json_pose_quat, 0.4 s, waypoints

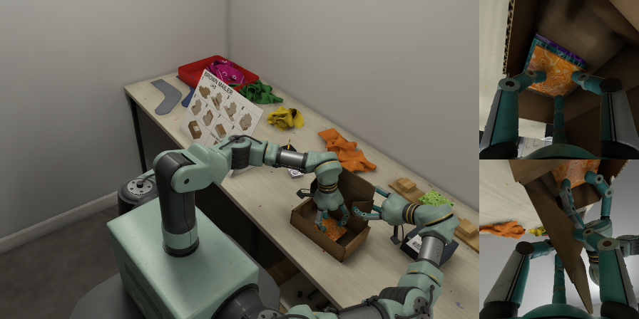R 668 -57 158, 5 88 -48, -63 40 66, 32, tips 0 -7 144, 30 18 149, -26 16 149. L 612 10 49, 10 -20 -97, 48 87 -13, 47, tips 0 31 147, 27 -16 146, -28 -16 146. Base. Camera -175 -395 984, 52 57 -63, 76 -65 3
{"right": {"position": [0.668, -0.057, 0.158], "rotation": [0.192, -0.277, 0.814, 0.474], "gripper": 0.032, "thumb": [0.000, -0.007, 0.144], "index": [0.030, 0.018, 0.149], "middle": [-0.026, 0.016, 0.149]}, "left": {"position": [0.612, 0.010, 0.049], "rotation": [0.074, 0.243, 0.964, -0.085], "gripper": 0.047, "thumb": [0.000, 0.031, 0.147], "index": [0.027, -0.016, 0.146], "middle": [-0.028, -0.016, 0.146]}, "base": [0.000, 0.000, 0.000]}

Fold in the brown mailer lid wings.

{"right": {"position": [0.667, -0.057, 0.159], "rotation": [0.192, -0.276, 0.814, 0.474], "gripper": 0.024, "thumb": [0.000, -0.017, 0.142], "index": [0.020, 0.011, 0.149], "middle": [-0.015, 0.009, 0.146]}, "left": {"position": [0.611, 0.011, 0.043], "rotation": [0.071, 0.243, 0.963, -0.090], "gripper": 0.052, "thumb": [0.000, 0.039, 0.148], "index": [0.027, -0.016, 0.147]}}
